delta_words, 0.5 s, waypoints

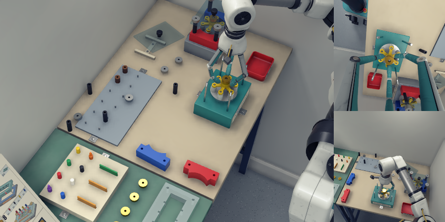R 235 1321 1136, 0 100 0, -70 0 71, 37, tips 0 -25 200, 22 12 200, -22 12 199. Base. Camera 1439, 3 80 60, 100 -4 0

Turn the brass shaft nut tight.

R down 1 tipaway 0 close 8t500505500i496498500m504498500 B500500500
